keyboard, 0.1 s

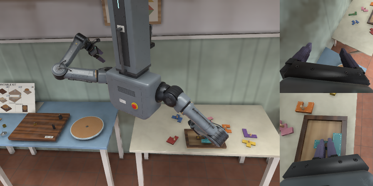R 456 1262 1261, 60 79 12, 20 0 -98, 13. L -355 733 1683, 51 77 39, 26 29 -92, 94. Base. Camera 1333, -3 55 83, 100 6 0

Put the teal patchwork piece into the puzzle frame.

R> f3 x13
